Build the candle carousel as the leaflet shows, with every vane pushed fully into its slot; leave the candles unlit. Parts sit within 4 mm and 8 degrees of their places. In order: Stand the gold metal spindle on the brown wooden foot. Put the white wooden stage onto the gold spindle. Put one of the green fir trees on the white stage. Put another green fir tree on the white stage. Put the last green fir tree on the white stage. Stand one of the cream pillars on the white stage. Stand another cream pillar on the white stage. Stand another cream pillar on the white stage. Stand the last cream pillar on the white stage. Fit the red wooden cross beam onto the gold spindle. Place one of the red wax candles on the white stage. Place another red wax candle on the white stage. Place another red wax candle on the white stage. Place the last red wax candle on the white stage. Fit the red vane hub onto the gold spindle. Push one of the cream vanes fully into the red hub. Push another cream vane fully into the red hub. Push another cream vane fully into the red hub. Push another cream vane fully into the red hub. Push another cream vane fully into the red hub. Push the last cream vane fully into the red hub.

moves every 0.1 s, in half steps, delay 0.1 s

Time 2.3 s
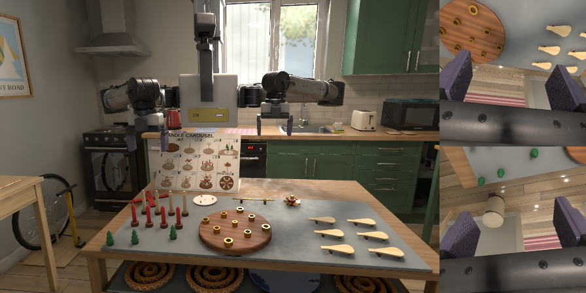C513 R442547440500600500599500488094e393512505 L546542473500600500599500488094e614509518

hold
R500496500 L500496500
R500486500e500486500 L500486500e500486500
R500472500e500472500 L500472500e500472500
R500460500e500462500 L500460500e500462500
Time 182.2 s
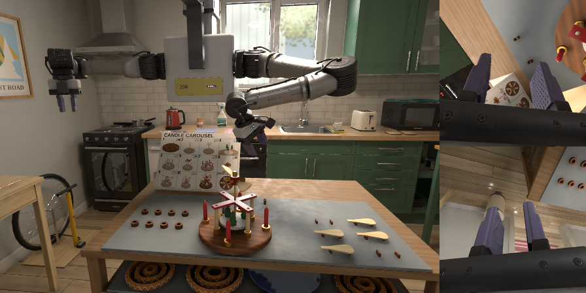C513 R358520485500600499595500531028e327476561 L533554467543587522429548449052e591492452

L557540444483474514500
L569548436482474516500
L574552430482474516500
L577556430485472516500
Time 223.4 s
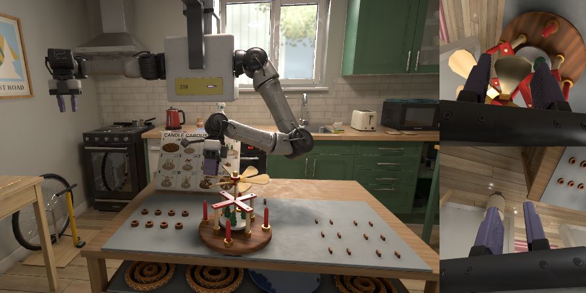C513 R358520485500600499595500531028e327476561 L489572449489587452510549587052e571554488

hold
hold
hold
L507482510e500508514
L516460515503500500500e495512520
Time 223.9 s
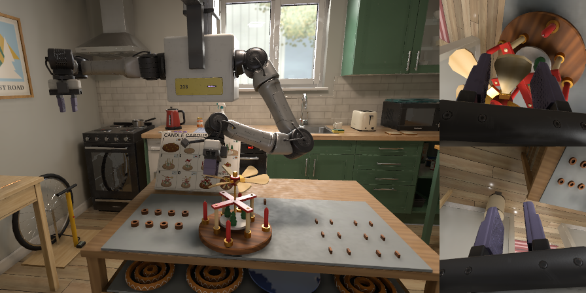C513 R358520485500600499595500531028e327476561 L489572449489587452510549587052e571554488

L524440498514500497500
L534422474525500494500
L552410458530500493500e503458428
L567406460528500491500e546414405
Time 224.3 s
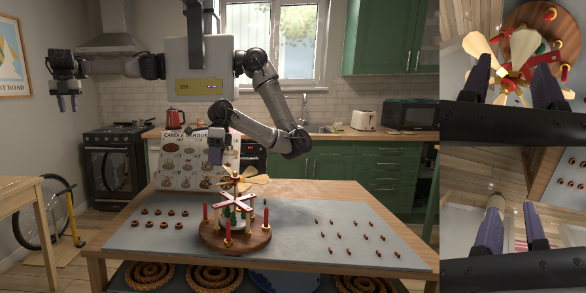C513 R358520485500600499595500531028e327476561 L494559448490592461511540591052e569554486

L580404461525500491500e577384404
L587406462524500493500e587376428
L593414471523500494500e599368459
L602422479521500496500e612356489
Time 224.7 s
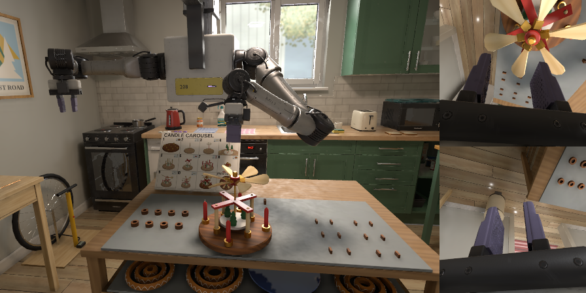C513 R358520485500600499595500531028e327476561 L511539440495598480513521597052e583532467

L613436490517498497500e618356526
L620448500513498498500e611380561
L625464513510500498500e600404589
L623476520507500499500
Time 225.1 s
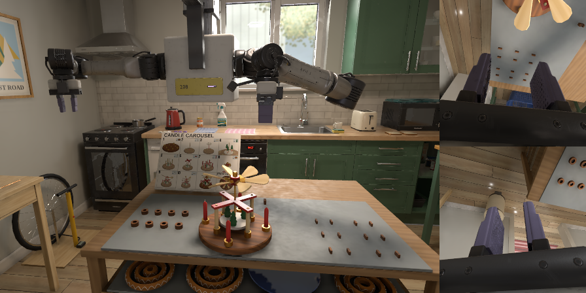C513 R358520485500600499595500531028e327476561 L535525437498600492513508599052e607503472

L622484524506500497500
L615488523504500499500
L586492517
L557494511501500499500
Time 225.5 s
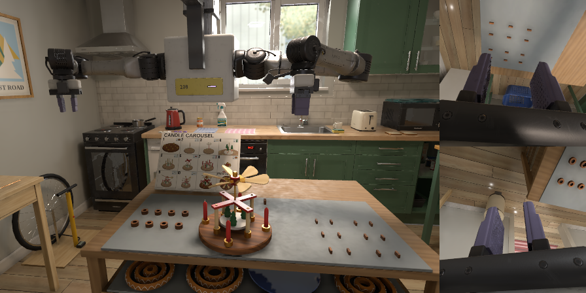C513 R358520485500600499595500531028e327476561 L562521442499600497513503599052e624482496

L527496504
hold
hold
hold
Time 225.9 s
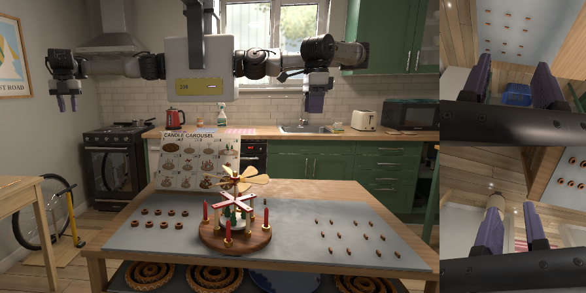C513 R358520485500600499595500531028e327476561 L569519444499600497513503599052e627474503

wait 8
L501500501
hold
hold
hold
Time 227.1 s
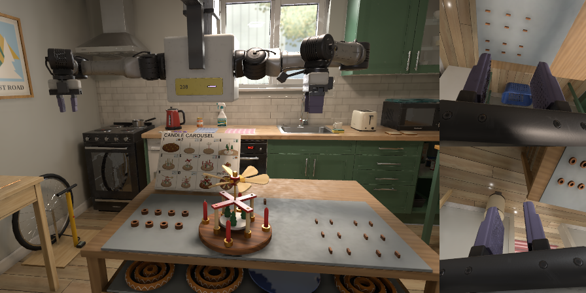C513 R358520485500600499595500531028e327476561 L569520444500600497513503599052e627474503

done
